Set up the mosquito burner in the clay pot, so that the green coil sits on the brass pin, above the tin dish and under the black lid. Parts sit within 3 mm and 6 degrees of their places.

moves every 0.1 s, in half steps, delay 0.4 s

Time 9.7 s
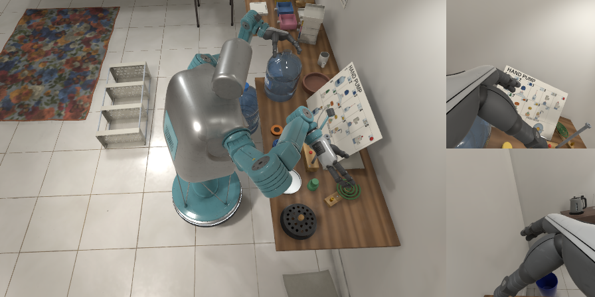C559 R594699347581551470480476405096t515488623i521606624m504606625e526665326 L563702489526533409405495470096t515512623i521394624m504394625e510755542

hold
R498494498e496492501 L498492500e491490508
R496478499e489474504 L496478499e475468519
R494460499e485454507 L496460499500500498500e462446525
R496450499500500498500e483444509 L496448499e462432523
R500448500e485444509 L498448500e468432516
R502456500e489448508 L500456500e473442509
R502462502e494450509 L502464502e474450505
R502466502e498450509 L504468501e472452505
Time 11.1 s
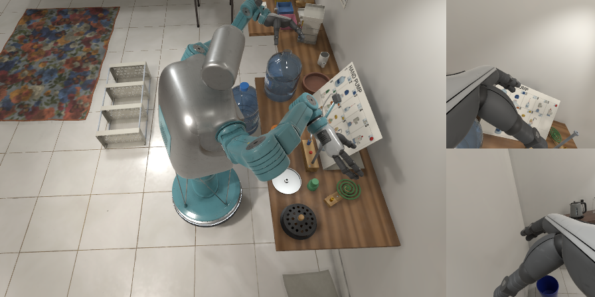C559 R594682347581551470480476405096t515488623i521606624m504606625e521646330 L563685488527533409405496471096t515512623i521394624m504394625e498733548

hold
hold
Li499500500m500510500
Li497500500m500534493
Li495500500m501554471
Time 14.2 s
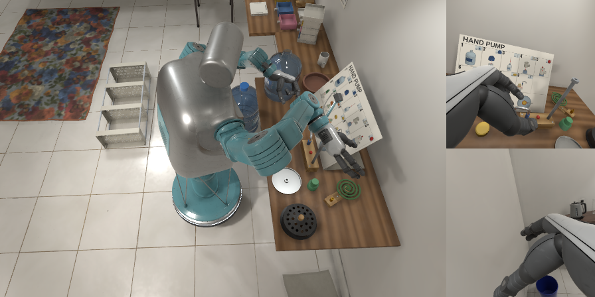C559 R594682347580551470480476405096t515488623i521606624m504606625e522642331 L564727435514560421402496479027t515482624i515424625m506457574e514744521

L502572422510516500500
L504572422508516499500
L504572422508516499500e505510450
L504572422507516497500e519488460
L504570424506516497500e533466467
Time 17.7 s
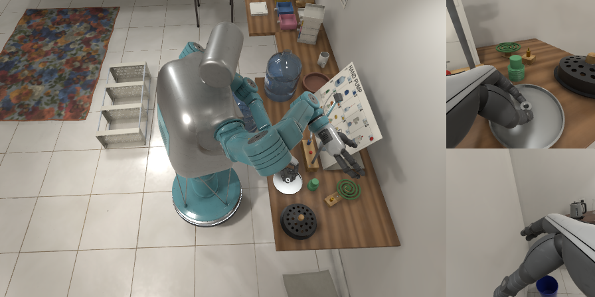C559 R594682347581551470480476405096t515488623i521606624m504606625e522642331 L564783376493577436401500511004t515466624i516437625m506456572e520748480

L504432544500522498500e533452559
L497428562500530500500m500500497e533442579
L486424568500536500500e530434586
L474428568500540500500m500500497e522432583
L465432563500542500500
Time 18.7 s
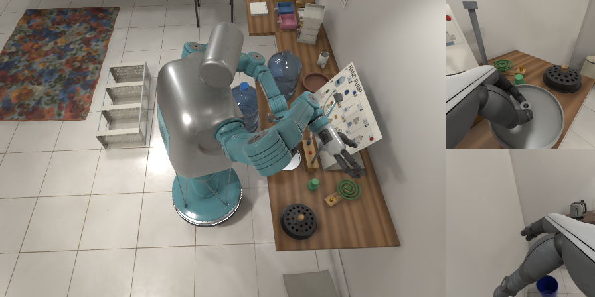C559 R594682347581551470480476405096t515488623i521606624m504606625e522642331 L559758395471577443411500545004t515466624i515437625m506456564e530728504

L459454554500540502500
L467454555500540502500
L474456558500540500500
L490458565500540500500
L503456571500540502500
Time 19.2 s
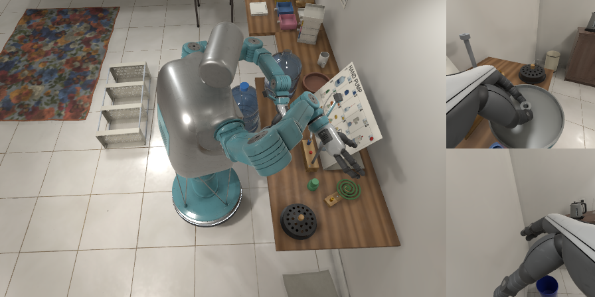C559 R594682347581551470480476405096t515488623i521606624m504606625e522642331 L546743410453577456433501574005t515466624i515437625m506455562e528719517

L525454579500540502500
L542456584500538502500
L554458584500532500500
L559462578500526500500
L553466567502520500500e516458477
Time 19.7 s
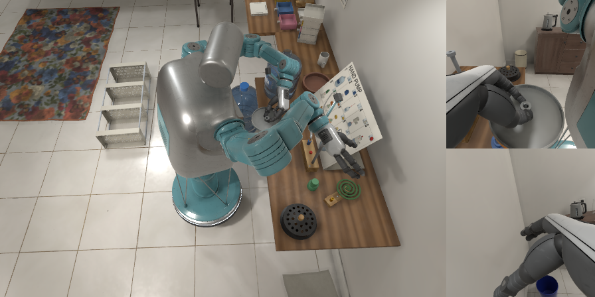C559 R594682347581551470480476405096t515488623i521606624m504606625e522642331 L541732427441577475463501593005t515466624i515437625m506455562e527717521

L543470555502514502500e512460479
L528476542502508502500e506472489
L514482530500504500500e503482495
L505490517500502500500
hold
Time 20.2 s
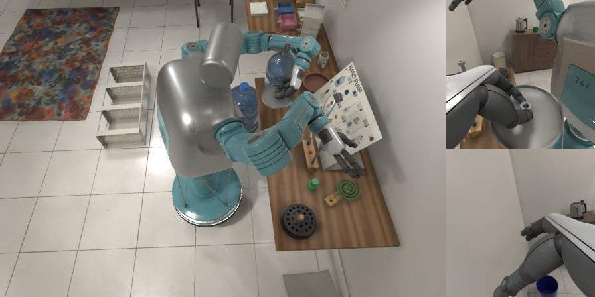C559 R594682347581551470480476405096t515488623i521606624m504606625e522642331 L555720450436577492490501599005t515466624i515437625m506455562e531707516

hold
hold
hold
B500501496
B500503488
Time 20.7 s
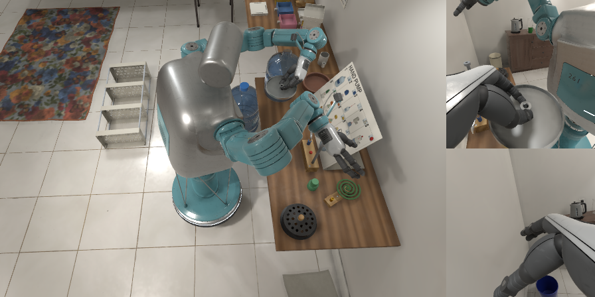C559 R594682347581551470480476405096t515488623i521606624m504606625e522642331 L558717456436576494492501600005t515466624i515437625m506455562e531704516

B499506479
B499508470
B499510462
B499512455
Lt500491497 B499514448
B498516441
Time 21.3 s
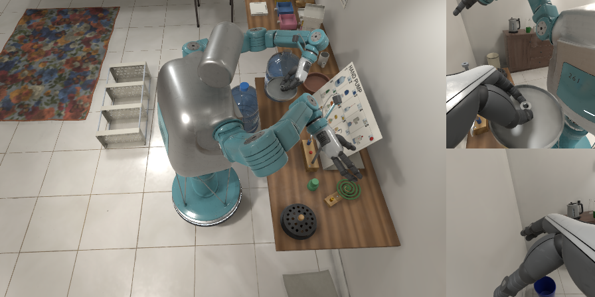C559 R590682342579551467476476406096t515488623i521606624m504606625e515642330 L558717453436576497497501600005t515466624i515437625m506455562e535704513

B498517435
B499518430
B499520426
B499521423
B498521421
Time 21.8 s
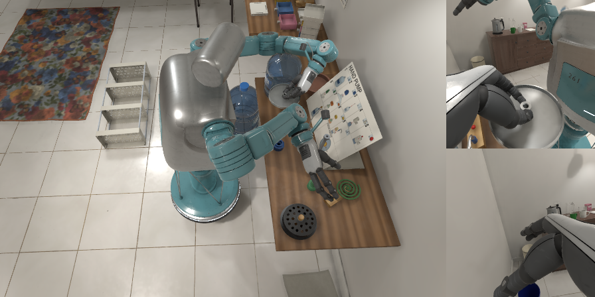C559 R569682325571551452458476412096t515488623i521606624m504606625e492642327 L559717440436576510516501599005t515466624i515437625m506455562e549704503

B498521420
B499522419
B499522419
B499521421
B499520424
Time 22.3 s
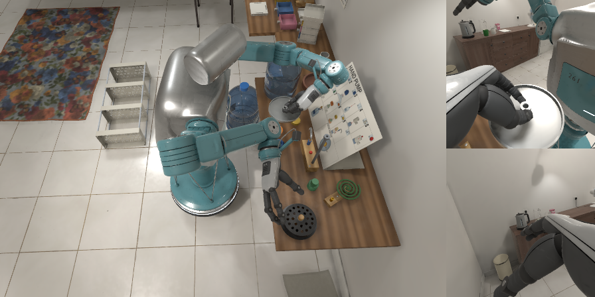C559 R537682310556551435437476426096t515488623i521606624m504606625e465642331 L557717423441576526541501591005t515466624i515437625m506455562e563704488

B499519427
B498518431
B498517435
B499516441
B499514448
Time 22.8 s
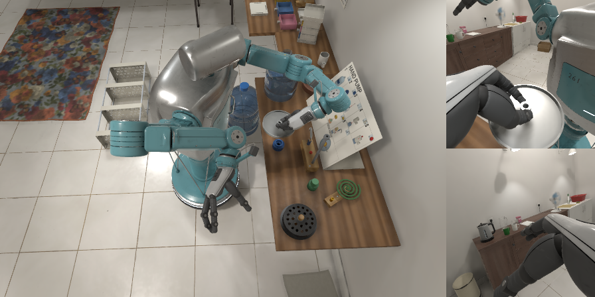C559 R492682303532551420416476451096t515488623i521606624m504606625e429642348 L548717403453576544569501572005t515466624i515437625m506455562e575704461

B499512456
B499510463
B499508471
B499505479
B500503488
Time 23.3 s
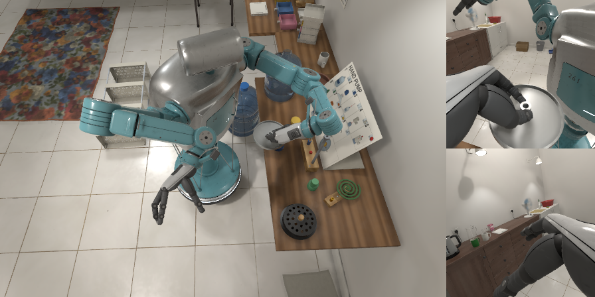C559 R463682306515551415408476469096t515488623i521606624m504606625e413642362 L539717393463576553583501556005t515466624i515437625m506455562e578704446

hold
hold
hold
hold
hold
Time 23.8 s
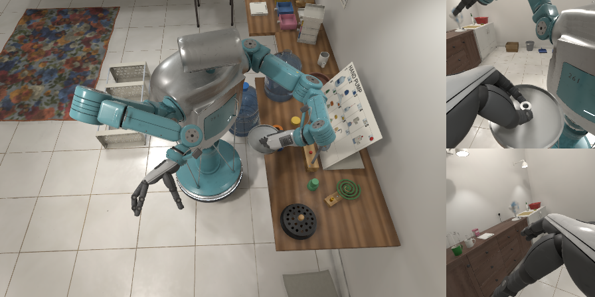C559 R449682310506551414405476479096t515488623i521606624m504606625e405642370 L534717388469576556588501548005t515466624i515437625m506455562e578704437

hold
L515502516500494500500
L534502530500488500500
L561492544500478500500
L580480548500472500500
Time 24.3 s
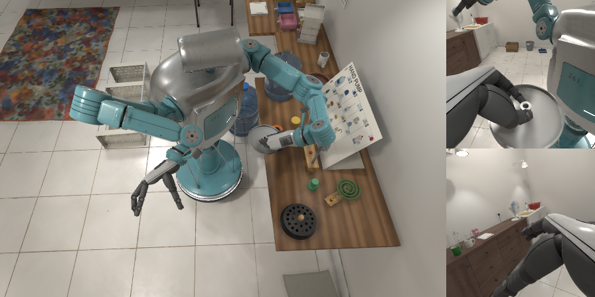C559 R450682310506551414405476479096t515488623i521606624m504606625e405642370 L534717388469576556588501548005t515466624i515437625m506455562e578704437

L591470550500468500500e551494588
L595464552500464502500e547482589
L595460553500462500500
L594458556500462500500
L588458559502462500500
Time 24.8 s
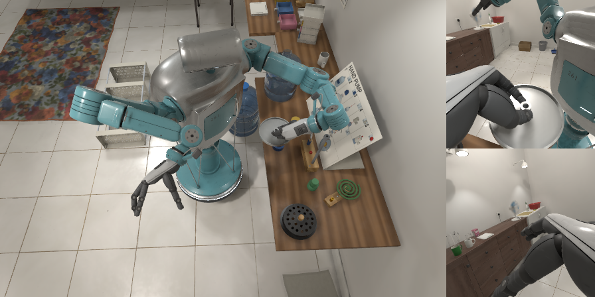C559 R450682310506551414405476479096t515488623i521606624m504606625e405642370 L548714398459577550578501562005t515466624i515437625m506455562e587706450

L582458560502462500500
L577460563500462500500
L571464566500462500500
L568468569500462500500e500486587
L564470571500462500500e496482586
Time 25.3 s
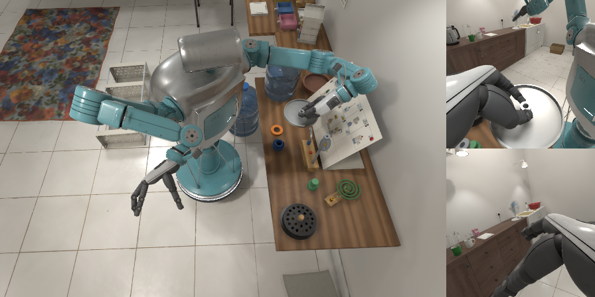C559 R450682310506551414405476479096t515488623i521606624m504606625e405642370 L574703413443576531548501588005t515466624i515437625m506455562e598702478

L559472577500462500500
L556476581500462500500
L552480584500462500500
L547486589502462500500
L542490594502462500500
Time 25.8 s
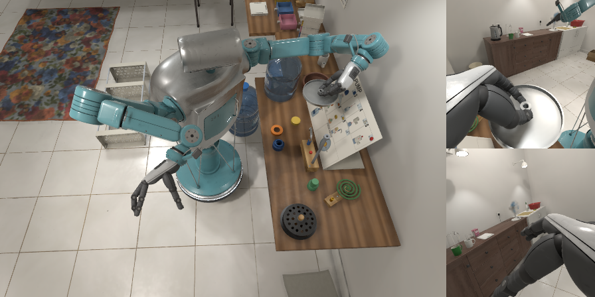C559 R450682310506551414405476479096t515488623i521606624m504606625e405642370 L590695429436576511518501598005t515466624i515437625m506455562e598699497

L541496600500462500500
L538504605500462500500
L532512608500462500500
L526520609500464500500
L524528609500466500500
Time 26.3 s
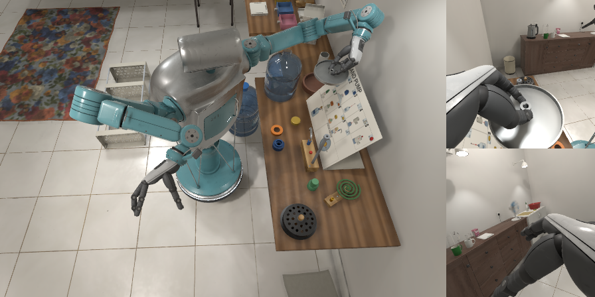C559 R450682310506551414405476479096t515488623i521606624m504606625e405642370 L602691452436576488482501598005t515466624i515437625m506455562e592698520

L520536606500470500500e427494568
L517546605502472500500e425500559
L514556599502474500500
L514564595502476500500
L512572587500480500500
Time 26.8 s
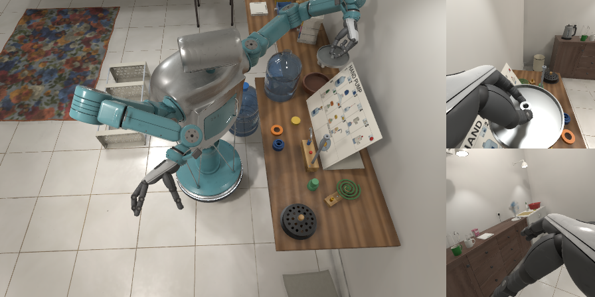C559 R450682310506551414405476479096t515488623i521606624m504606625e405642370 L611697483445576465448501586005t515466624i515437625m506455562e570696548

L511580581500482500500
L511586571500484500500
L514592563502484500500
L516598554502484500500
L517602548502486500500
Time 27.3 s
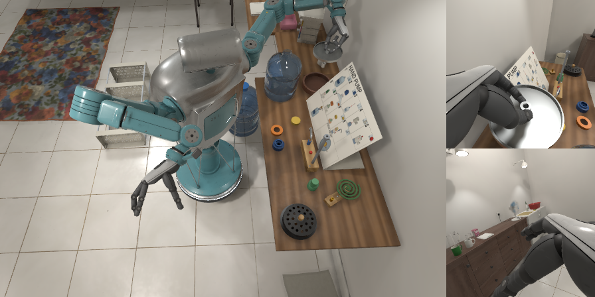C559 R450682310506551414405476479096t515488623i521606624m504606625e405642370 L615712505452576455433501574005t515466624i515437625m506455562e556696557

L517604537502488498500
L520606529500488498500
L520604523500486500500e511540494
L521598516502486500500e509550492
L518584511502486500500e507548493
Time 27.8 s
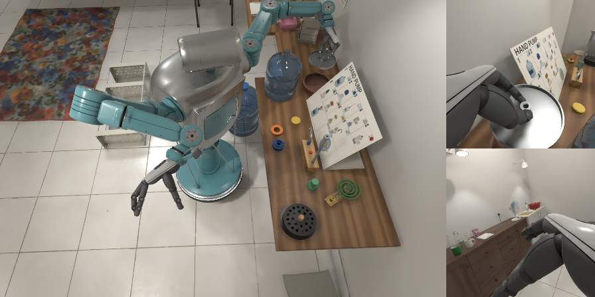C559 R450682310506551414405476479096t515488623i521606624m504606625e405642370 L619741521460576449422501563005t515466624i515437625m506455562e551702559

Re498504502 L514570510502488500500e506540491
L508550509502492500500e503532493
L505532505500494500500
L503516504500496500500
hold
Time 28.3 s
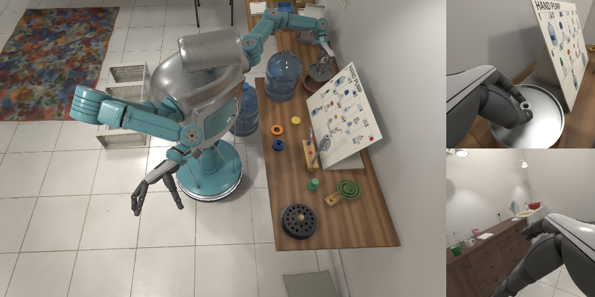C559 R450682310506551414405476479096t515488623i521606624m504606625e405642370 L624764525466576444416501554005t515466624i515437625m506455562e553711558

hold
hold
L494502491
L490506481
L490514478
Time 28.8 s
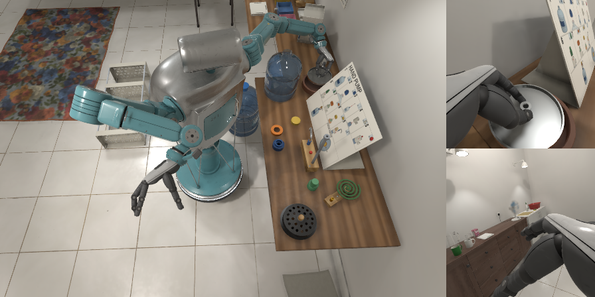C559 R450682310506551414405476479096t515488623i521606624m504606625e406642370 L625770526468576443414501551005t515466624i515437625m506455562e554716557

L490520479
L494524487
L497526494
L500526498
L500524500e501520494
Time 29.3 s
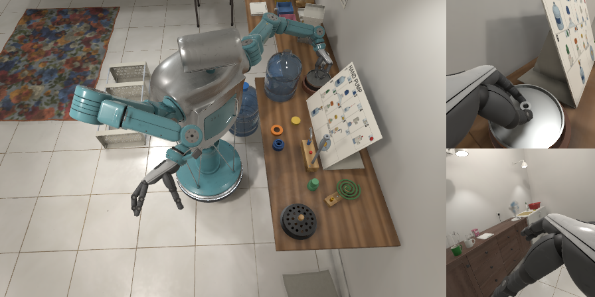C559 R450682310506551414405476479096t515488623i521606624m504606625e406642370 L623772522468576443414501551005t515466624i515437625m506455562e552716557

L500520502e499520494
L500516500e501514496
L500510500e499514496
L500506500e497514496
L500504500e500506498
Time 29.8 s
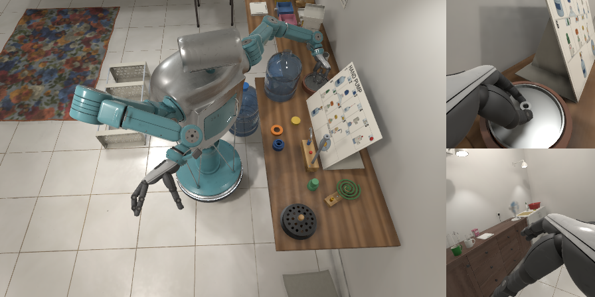C559 R450682310506551414405476479096t515488623i521606624m504606625e406642370 L623779521468576443414502551005t515466624i515437625m506455562e552720556

Le502500500
hold
hold
Lt500493498i501508498
Lt500498499i500503499
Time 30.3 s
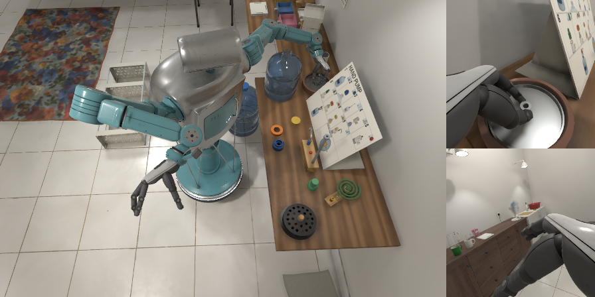C559 R449682310506551414405476479096t515488623i521606624m504606625e406642370 L623781521468576443414502551005t515466624i515437625m506455562e552723555

Lt500501500i500499500
Lt500501500
Lt500502500i500498500
Lt500502500i500498500
Lt500508500i500494500m500500502
Lt500515500i500489500m500501506
Lt500517500
Lt500514500m500500506
Lt500504500m500500506
Lt500498500
Lt500496500m500500503
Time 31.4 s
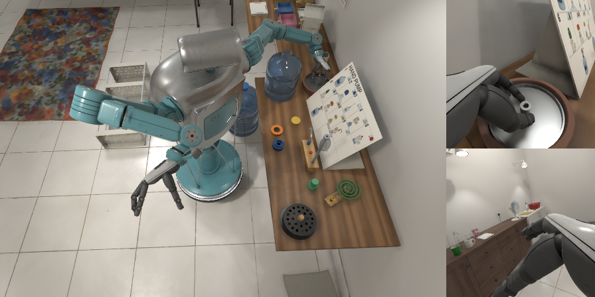C559 R450682310506551414405476479096t515488623i521606624m504606625e406642370 L623781521468576443414501551018t515476624i515429625m506456565e552723555

Lt500497500
hold
hold
L500482500
L500462500
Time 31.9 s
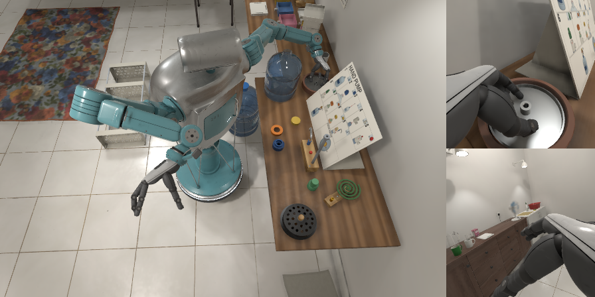C559 R450682310506551414405476479096t515488623i521606624m504606625e406642370 L623781521468576443414501551028t515484624i515424625m506456574e552723555

L500448500
L500438498
L499420494500500502500
L500404488503500504500
L498396478503500504500
L498396466503500506500
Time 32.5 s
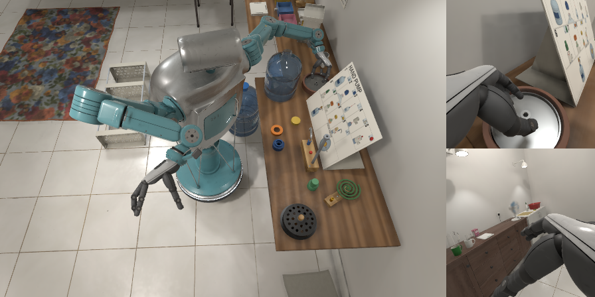C559 R450682310506551414405476479096t515488623i521606624m504606625e406642370 L623771521468576443414501551028t515483624i515424625m506456574e550719558

L496400454503500507500
L495406440505502507500e512474498
L494416426505502507500
L495424418506502509500
L491434410506502509500
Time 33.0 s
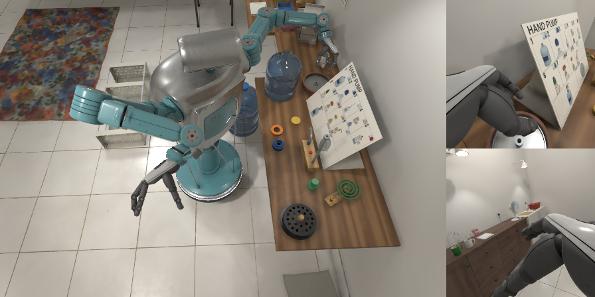C559 R450682310506551414405476479096t515488623i521606624m504606625e406642370 L622744514465576446414496550028t515483624i515424625m506456574e548708560

L490442404508500509500
L490448400508500509500
L489454398508500509500
L489462396505498507500
L488466392505498505500
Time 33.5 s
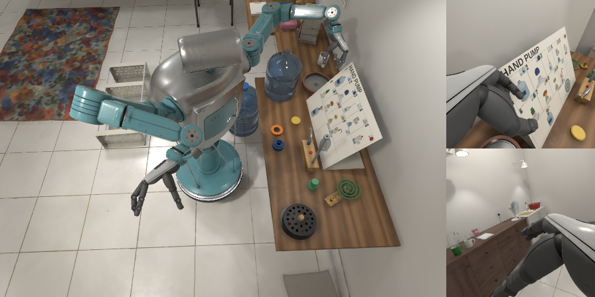C559 R450682310506551414405476479096t515488623i521606624m504606625e405642370 L620726494459577451415488551028t515483624i515424625m506456574e554703558

L488470392505498505500
L488474390507496505500
L488478390507496505500
L488480390505496503500
L488482390504494501500e559492424
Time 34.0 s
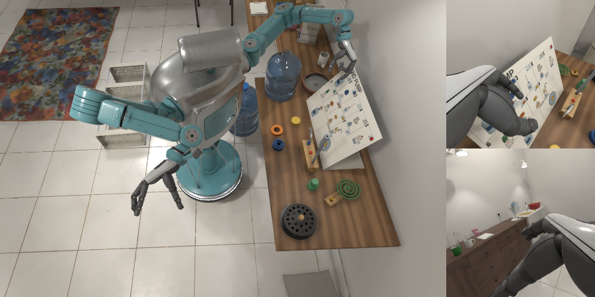C559 R450682310506551414405476479096t515488623i521606624m504606625e406642370 L617715467455578456416479549028t515483624i515424625m506456574e568699549

L485486389504492501500e553486415
L485488389504492501500e547486412
L486494391504490499500e540486409
L486496391504488497500
L483498389504488497500
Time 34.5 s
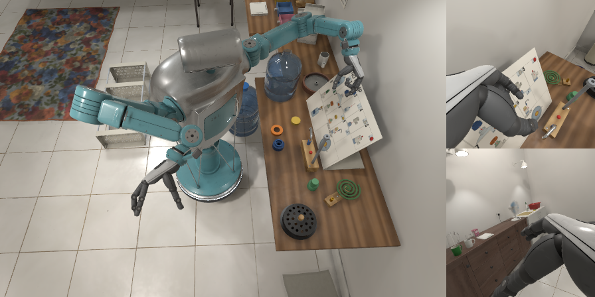C559 R450682310506551414405476479096t515488623i521606624m504606625e406642370 L614710437454579459415473544028t515483624i515424625m506456574e586698531

L485504389502486498500
L486508391501484496500
L484512391501482494500
L484516391501480492500e498486401
L484524393498476490500e491486406
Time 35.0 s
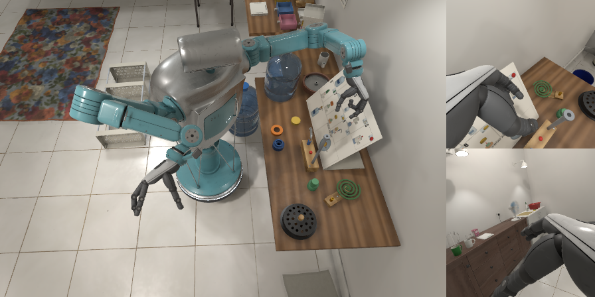C559 R450682310506551414405476479096t515488623i521606624m504606625e406642370 L610708408458581458411472535028t515483624i515424625m506456574e596694505

L485530397498472488500
L484542405495468487500
L484554413495466487500
L487564431493466485500
L490572449493466483500
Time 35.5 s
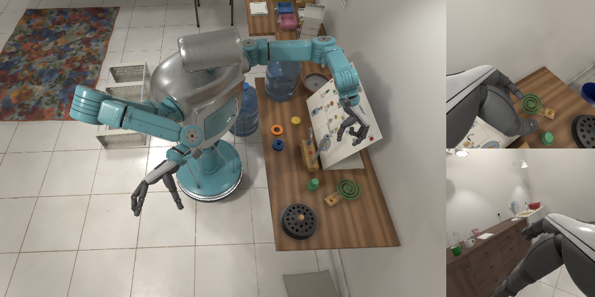C559 R450682310506551414405476479096t515488623i521606624m504606625e406642370 L606714376474583451403479515028t515483624i515424625m506456574e596691474

L492584469493464485500e478534449
L493592485491464485500e480540459
L498602500491468485500e484552470
L498608511492472489500e486560478
L500606512494478491500e487560484
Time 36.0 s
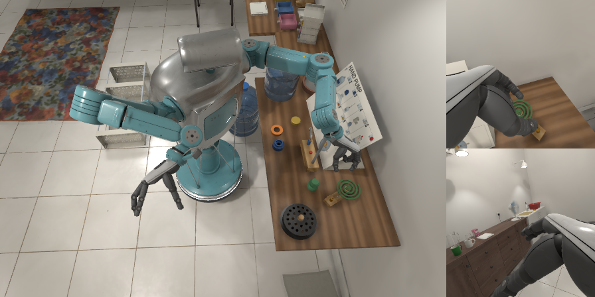C559 R450682310506551414405476479096t515488623i521606624m504606625e406642370 L604732359502582443402492484028t515483624i515424625m506456574e590697454

L500598510495484493500e485554486
L499582504497488496500
L500564500
L499546496500498500500
L499530496500498500500
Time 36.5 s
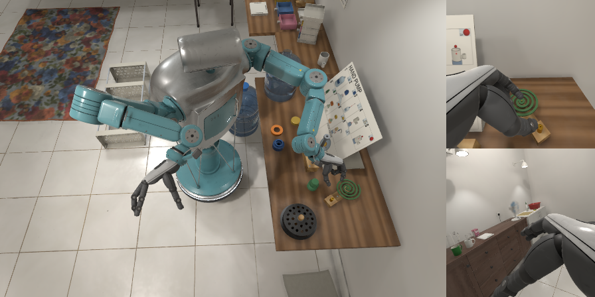C559 R450682310506551414405476479096t515488623i521606624m504606625e406642370 L604759360524577441407500462028t515483624i515424625m506456574e586712449

L499514496
hold
L500500500
hold
L502502498t500498500i500502500
